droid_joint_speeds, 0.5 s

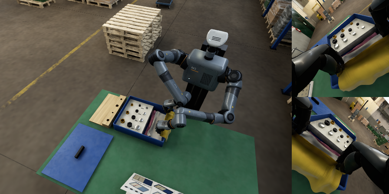R joints 112 44 -116 113 -89 87 -20, 412 -125 959, 0 -1 -100, 23 -97 1, 0, tips 16 34 124, 24 48 124, 6 48 124, -13 47 121. L joints 55 23 -47 88 67 -69 -17, 581 -87 958, 0 0 -100, -22 98 0, 0, tips 18 -41 123, 24 -57 124, 6 -53 125, -13 -49 121. Torso joints 683. Base. Camera 1148 78 1985, -58 -31 -76, -50 86 3

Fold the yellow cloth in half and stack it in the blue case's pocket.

[-0.03, -0.01, -0.02, -0.01, -0.03, -0.03, 0.01, 1.00, 0.000, 0.000, 0.000, 0.000, 0.000, 0.000, 0.000, 0.000, 0.000, 0.000, 0.000, 0.000, -0.01, -0.02, -0.02, -0.03, -0.02, 0.03, -0.02, 1.00, 0.000, 0.000, 0.000, 0.000, 0.000, 0.000, 0.000, 0.000, 0.000, 0.000, 0.000, 0.000, 0.000, 0.000, 0.000, 0.000]
